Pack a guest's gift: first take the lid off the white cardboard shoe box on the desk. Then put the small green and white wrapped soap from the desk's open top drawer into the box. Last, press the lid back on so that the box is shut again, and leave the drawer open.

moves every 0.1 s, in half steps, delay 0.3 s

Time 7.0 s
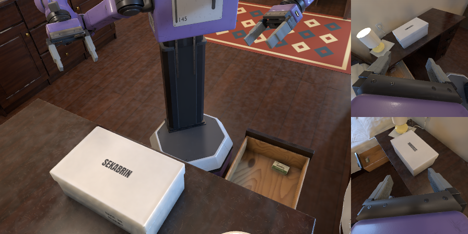C544 R424611425538563432416493446094e396629528 L555602429428547449464538585094e637559528

hold
R500504500 L500504500
R500514500e500514500 L500514500e500514500
R500528500e500530500 L500528500e500530500
R500544500e500544500 L500544500e500544500
R500556500e503552503 L500556500e501550498
R500562500e504554506 L500562500e501554498
R500560500e503556503 L500560500e501556498
R500554500e500554500 L500554500e500554500
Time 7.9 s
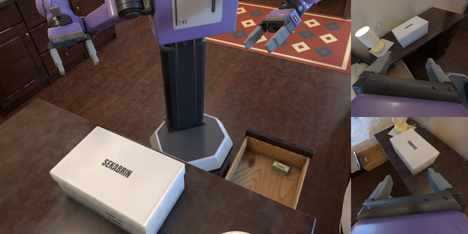C544 R424616425538563432416493446094e396635528 L555608429428547449464538585094e637566528

R500552500e500554500 L500552500e500554500
R500550500e500552500 L500550500e500552500
R500550500e500550500 L500550500e500550500
R500550500e500550500 L500550500e500550500
R500548500e500550500 L500550500e500550500
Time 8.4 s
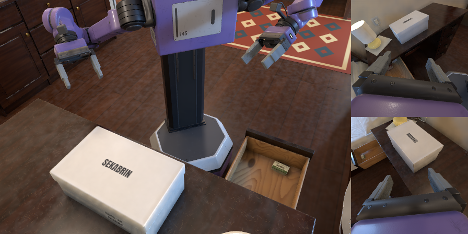C544 R424630425538563432416493446094e396648529 L555621429428547449464538585094e638578527

R500548500e500548500 L500548500e500550500
R500546500e500548500 L500546500e500548500
R500542500e497546497 L500542500e499546502
R500530500e494540493 L500530500e498538504
R500516500e494522493
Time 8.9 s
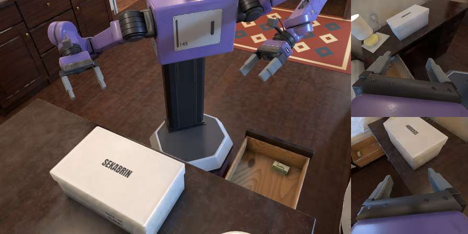C544 R424641425538563432416493446094e396659528 L555633429428547449464538585094e638589527

hold
hold
hold
hold
R497510483501500498484 L475506491493500497500
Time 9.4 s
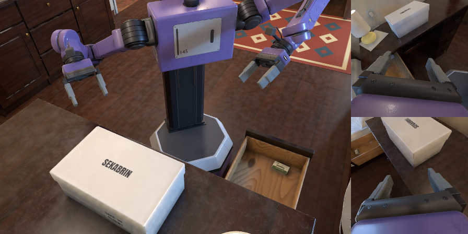C544 R424646425538563432416493446094e396664527 L555637429428547449464538585094e637594528

R493522466503498499460 L445510480484500491493
R488538440505496498462 L412516467474498484500
R483548422506496496461 L390518457469498482496
R482554413506496496500 L377518456464498482500
R484554414504496495483 L376518455463498481496
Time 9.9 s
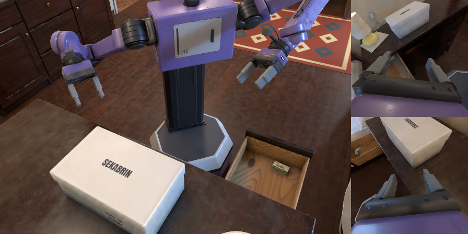C544 R423648422539563433417494445047e394662524 L550638427430547446465544583087e633589521

R493556424503496497500 L375518457461498480500
R499556438503498497500 L375518457461498480496e330438419
R508552458503498499500 L375518457461498480500e317452433
R513542475 L376516455463498481496e311470448
R511526490 L376514455463498481500
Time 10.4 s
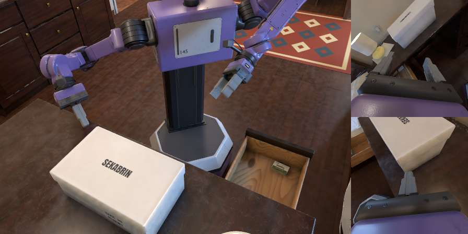C544 R420660403543565438419499442000e389659513 L523642417438541433473569567074e605573499

L382514460464498482500e338510466
L418510474473498486500e417524465
L459506488e503534460
R503498499 Le559538456
R504498500500500500500 Le575544455
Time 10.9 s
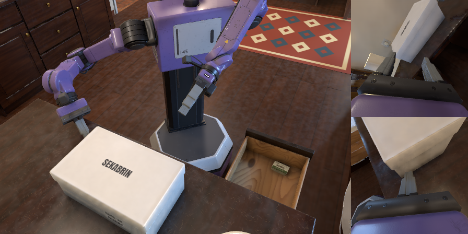C544 R422667399544566439419500441000e389659511 L496646407444530423484588545070e569572489

Le576552458
L483502494495500498495e545552459
L444508479484500491500
L405512464472500485493
L378516458464500482500e366544470
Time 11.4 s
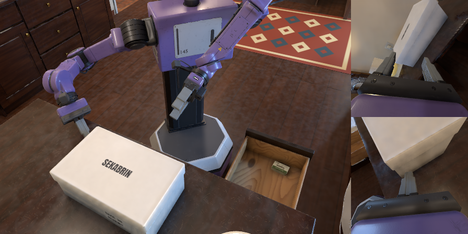C544 R422667399544566439419500441000e389659511 L493646406445528421486590542070e581579482

L387514464468498483500e397562467
L429508481479498488500e464570462
L472502494491500496500e525572459
Le556576459
Le558582463
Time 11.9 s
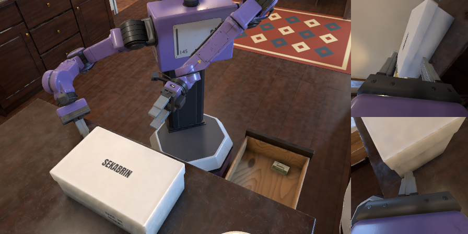C544 R422667399544566439419500441000e389659511 L474649399448518417496597524061e564590474

Le554590467
Le547596473
L503498499e542602480
Le533602486
Le526604492
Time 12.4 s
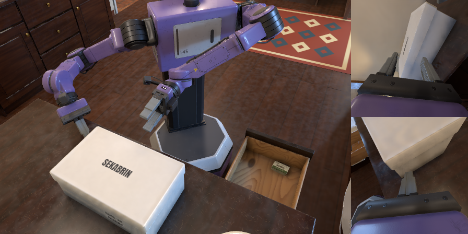C544 R422667399544566439419500441000e389659511 L470649398448517416498598521061e575611464

L487504494494500499497e499598497
L456516480485498493500e456576500
L433526470478498490500
L435538469479500488500
L459538475486500492500
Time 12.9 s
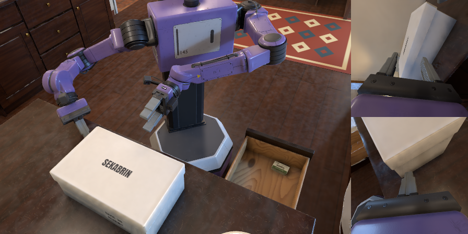C544 R422667399544566439419500441000e389659511 L469650397449515416498598519058e577633462

L484526486493500497500
hold
hold
hold
hold
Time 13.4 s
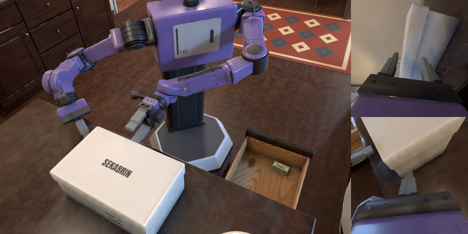C544 R422667399544566439419500441000e389659511 L460656391450509414505600508058e566638463

R510500493 L491502485500500500494
R518502490 L482504472
R522504486 L477504468
R521504488 L483502475
R515502491 L491500485
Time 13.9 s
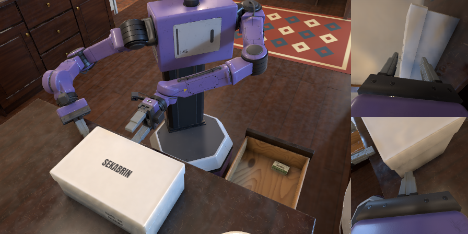C544 R422667399544566439419500441000e389659511 L459657391450509414504600507052e566638463

hold
R503500499
hold
hold
R503500499 L501500503500500500460
